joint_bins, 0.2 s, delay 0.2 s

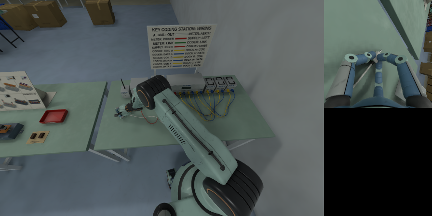R joints -29 65 81 -65 -27 94, 552 451 17, 30 68 -67, 93 -5 37, 7, tips 0 -14 145, 4 3 141, -12 10 146. Torso joints 307. Base. Head -11 56. Camera 39 196 767, 54 -11 -83, -19 -98 0

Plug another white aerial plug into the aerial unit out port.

128 120 137 138 129 120 0 128 128 128 128 128 128 128 127 128 128 128 128 128 128 128
